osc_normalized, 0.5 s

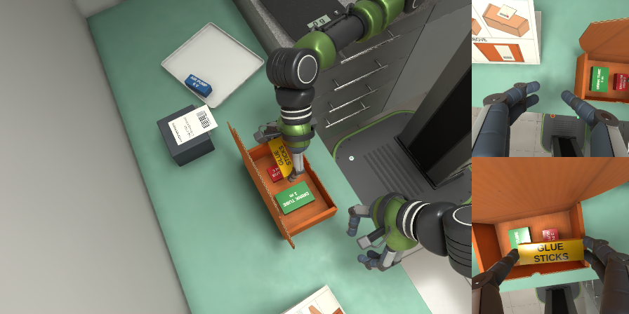R 527 -36 910, 23 -3 -97, -9 -100 1, 94, tips 0 -55 146, 12 56 147, -12 56 147. L 493 213 966, 34 0 -94, 0 -100 0, 33, tips 0 26 145, 12 -24 146, -12 -25 147. Base. Camera 669 244 1656, -6 -40 -91, -90 42 -13

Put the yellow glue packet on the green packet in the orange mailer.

[0.009, 0.308, -0.277, -0.011, 0.002, 0.076, -0.26, 0.000, 0.000, 0.000, 0.000, 0.000, 0.000, 0.000, 0.000, 0.000, 0.001, 0.002, -0.001, 0.000, 0.000, 0.000, 0.48, 0.000, 0.000, 0.000, 0.000, 0.000, 0.000, 0.000, 0.000, 0.000, 0.000, 0.000, 0.000]
